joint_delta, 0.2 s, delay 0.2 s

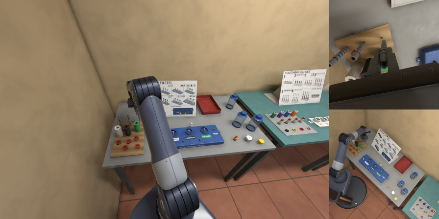R joints 15 53 57 0 70 17, 620 -148 128, 0 0 -100, -53 -85 0, 15. Torso joints 527. Base. Camera 7 101 731, 58 -46 -67, -63 -78 0

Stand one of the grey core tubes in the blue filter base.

R577416598500488424485 B500500500
